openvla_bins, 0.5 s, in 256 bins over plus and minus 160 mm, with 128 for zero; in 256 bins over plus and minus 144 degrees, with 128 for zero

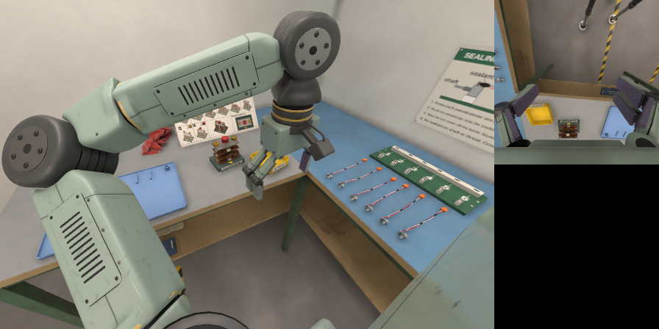R 71 34 397, 0 76 65, -86 34 -39, 120. Base. Camera 1319, 0 -76 -65

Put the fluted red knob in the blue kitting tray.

128 128 128 128 128 128 255 193 94 128
